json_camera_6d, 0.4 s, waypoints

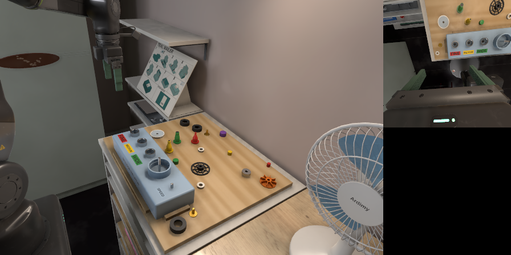R -261 -156 813, -5 85 52, 52 47 -72, 110. Base. Camera 1464, 5 -85 -52
{"arm": {"position": [-0.261, -0.156, 0.813], "rotation": [0.852, -0.235, 0.468, 0.521, 0.465, -0.715], "gripper": 0.110}, "base": [0.000, 0.000, 0.000]}

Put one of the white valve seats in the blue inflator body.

{"arm": {"position": [-0.261, -0.156, 0.813], "rotation": [0.852, -0.236, 0.468, 0.521, 0.464, -0.716], "gripper": 0.110}, "base": [0.013, -0.031, 0.013]}
